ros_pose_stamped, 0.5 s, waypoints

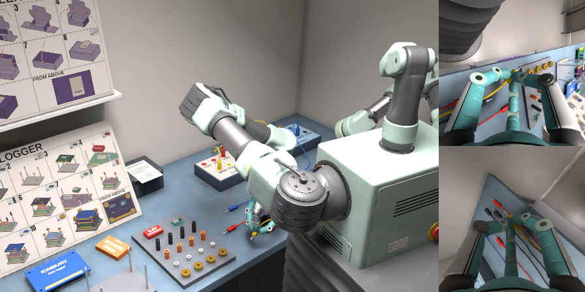R 419 -357 68, 16 -64 -75, -18 72 -66, 4, tips 0 -6 144, 12 4 145, -11 3 145. L 298 150 68, -42 52 -75, -47 58 67, 5, tips 0 8 142, 11 -4 144, -11 -2 144. Base. Camera -603 701 910, 78 -38 -49, -44 -90 0
right_pose: {position: {x: 0.4187, y: -0.3567, z: 0.0684}, orientation: {x: -0.116, y: 0.928, z: -0.353, w: 0.044}}
right_gripper: {position: 0.0040}
right_thumb: {thumb_x: 0.0000, thumb_y: -0.0064, thumb_z: 0.1439}
right_index: {index_x: 0.0116, index_y: 0.0035, index_z: 0.1452}
right_middle: {middle_x: -0.0110, middle_y: 0.0032, middle_z: 0.1454}
left_pose: {position: {x: 0.2978, y: 0.1498, z: 0.0681}, orientation: {x: 0.314, y: -0.880, z: -0.335, w: 0.119}}
left_gripper: {position: 0.0051}
left_thumb: {thumb_x: 0.0000, thumb_y: 0.0077, thumb_z: 0.1421}
left_index: {index_x: 0.0115, index_y: -0.0043, index_z: 0.1438}
left_middle: {middle_x: -0.0114, middle_y: -0.0025, middle_z: 0.1442}
base: {forward: 0.0000, left: 0.0000, turn_left: 0.000}

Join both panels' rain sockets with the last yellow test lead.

right_pose: {position: {x: 0.4299, y: -0.3566, z: 0.0884}, orientation: {x: -0.085, y: 0.947, z: -0.304, w: 0.052}}
right_gripper: {position: 0.0000}
right_thumb: {thumb_x: 0.0000, thumb_y: 0.0008, thumb_z: 0.1399}
right_index: {index_x: -0.0042, index_y: -0.0022, index_z: 0.1364}
right_middle: {middle_x: 0.0047, middle_y: -0.0034, middle_z: 0.1365}
left_pose: {position: {x: 0.3158, y: 0.1410, z: 0.0831}, orientation: {x: 0.332, y: -0.894, z: -0.282, w: 0.103}}
left_gripper: {position: 0.0000}
left_thumb: {thumb_x: 0.0000, thumb_y: 0.0068, thumb_z: 0.1417}
left_index: {index_x: -0.0013, index_y: -0.0008, index_z: 0.1370}
left_middle: {middle_x: 0.0036, middle_y: -0.0015, middle_z: 0.1362}
base: {forward: 0.0001, left: -0.0003, turn_left: 0.000}
